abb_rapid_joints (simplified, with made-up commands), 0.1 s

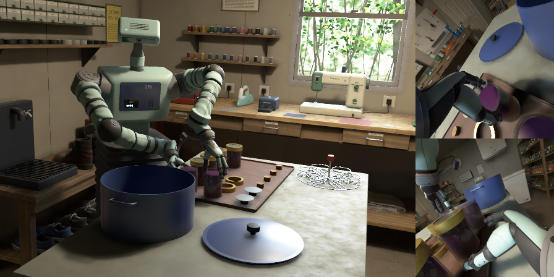R joints 72 8 -97 92 43 -134 -118, 480 79 43, 80 49 -34, 52 -85 0, 81, tips 13 -9 103, 20 88 104, 5 88 105. L joints 111 27 -124 65 -110 57 -102, 666 106 97, 0 0 -100, -92 -39 0, 65, tips 13 -3 104, 19 -86 105, 5 -77 105. Torso joints 239. Base. Camera 2020 -573 571, -88 42 -23, 42 91 5
T_ROB_R: MoveAbsJ [71.8,8.1,-96.9,91.6,42.6,-133.8,-118.1], v10, fine, tool0;
T_ROB_R: g_MoveTo 80.6;
T_ROB_R: Set_thumb [13.0,-9.2,103.0];
T_ROB_R: Set_index [20.1,88.1,104.4];
T_ROB_R: Set_middle [5.2,88.5,105.1];
T_ROB_L: MoveAbsJ [111.3,26.8,-124.2,65.0,-110.0,57.2,-101.7], v10, fine, tool0;
T_ROB_L: g_MoveTo 65.4;
T_ROB_L: Set_thumb [12.8,-3.2,104.5];
T_ROB_L: Set_index [19.5,-85.7,105.4];
T_ROB_L: Set_middle [5.2,-76.7,105.3];
Set_torso [239.2];
Set_base [0.0,0.0,0.0];

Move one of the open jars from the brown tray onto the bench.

T_ROB_R: MoveAbsJ [71.8,8.1,-96.9,91.6,42.6,-133.7,-118.1], v10, fine, tool0;
T_ROB_R: Set_thumb [13.1,-9.3,103.0];
T_ROB_R: Set_middle [5.2,88.5,105.0];
T_ROB_L: MoveAbsJ [111.2,26.8,-124.1,64.8,-109.9,57.2,-101.9], v10, fine, tool0;
T_ROB_L: g_MoveTo 50.2;
T_ROB_L: Set_thumb [13.3,-17.6,104.0];
T_ROB_L: Set_index [19.5,-79.7,106.9];
T_ROB_L: Set_middle [5.2,-68.0,104.3];
